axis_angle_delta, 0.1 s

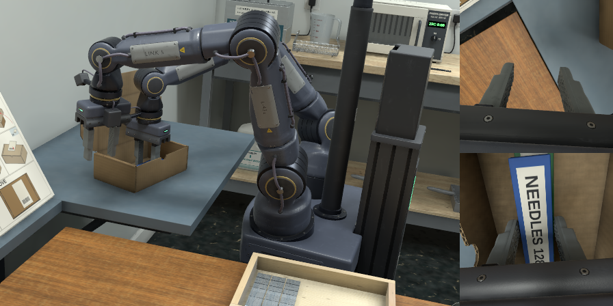R 443 139 31, 0 0 -100, 98 -18 0, 39. L 441 370 136, 9 -1 -100, -44 -90 -2, 50. Base. Camera -247 1470 617, 31 -89 -34, -93 -36 9

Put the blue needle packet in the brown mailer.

right position: 0.0 0.0 0.0; gripper: 5.0
left position: 0.0 0.0 0.0
base: 0.0 0.0 0.0
